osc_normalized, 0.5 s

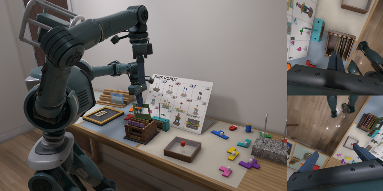R 377 -177 451, 0 0 -100, 0 100 0, 110. L 374 193 182, 9 -6 -99, -60 -80 0, 2. Base. Camera 354 -1004 682, 3 94 -35, 100 -6 -6

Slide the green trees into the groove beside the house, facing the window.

[0.000, 0.000, 0.000, 0.000, 0.000, 0.000, -1.00, 0.000, 0.005, -0.126, 0.030, 0.047, 0.000, 1.00, 0.000, 0.000, 0.000]
